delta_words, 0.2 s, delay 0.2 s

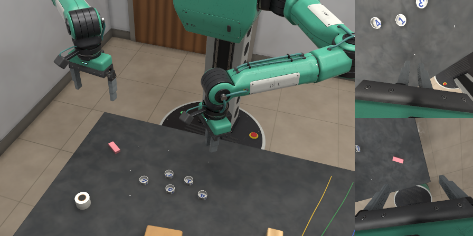R -226 643 838, 0 100 0, -90 0 43, 110. L 107 752 731, 0 100 0, -35 0 94, 18. Camera 1630, 1 67 75, 100 -1 0

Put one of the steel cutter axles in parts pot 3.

R right 0 tipaway 0 L left 3 down 25 away 2 cw 7
